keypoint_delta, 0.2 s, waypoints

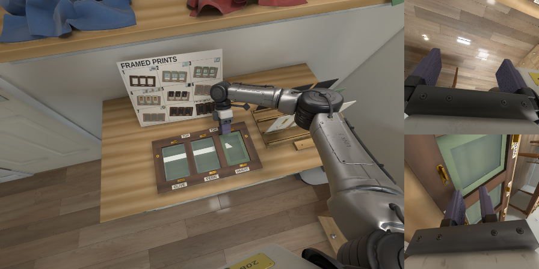R 104 638 309, 15 76 -63, 18 -64 -74, 26. L -377 239 -133, 0 100 0, 94 0 34, 94. Base. Head -20 66. Camera 1521, 0 91 41, 100 0 0

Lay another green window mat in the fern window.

R502474495500501500500501500 L500500500
